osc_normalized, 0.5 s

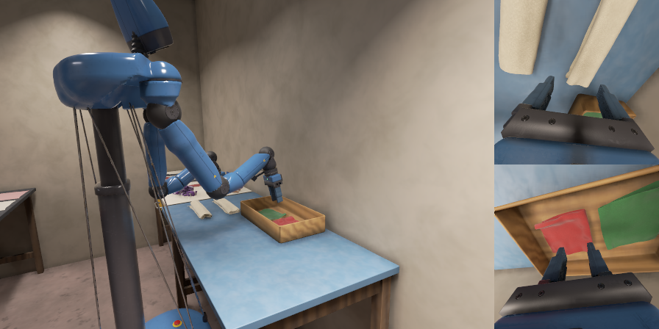R 587 -40 142, 17 -11 -98, -4 99 -11, 40. L 406 280 111, 26 0 -97, 93 27 25, 82. Base. Camera -11 -1195 541, 36 92 -17, 93 -37 -4

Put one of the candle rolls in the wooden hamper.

[-0.084, -0.294, 0.000, 0.061, -0.026, 0.013, -0.09, -0.102, 0.124, -0.032, 0.010, 0.051, -0.095, -0.74, 0.000, 0.000, 0.000]
